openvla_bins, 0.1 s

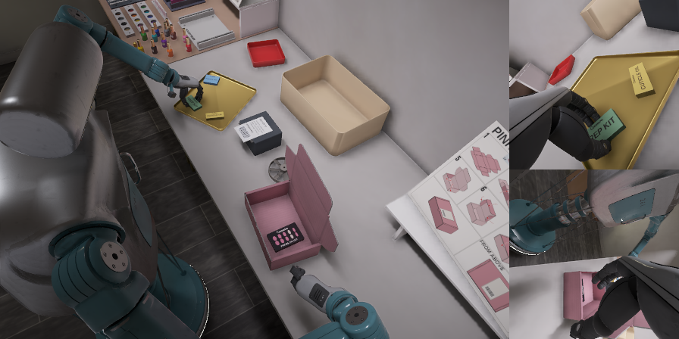R 144 273 850, 24 16 96, -84 -46 29, 73, tips 15 3 124, 21 91 125, 4 90 125. L -244 -269 1428, -1 58 81, -78 51 -37, 34, tips 15 -22 124, 22 -70 126, 4 -71 125. Base. Camera 1030, 1 -58 -81

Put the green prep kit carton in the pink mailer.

128 128 128 128 128 128 194 128 128 128 128 128 128 128 128 128 128 125 123 128 128 128 50 128 128 128 128 128 128 128 128 128 128 128 128
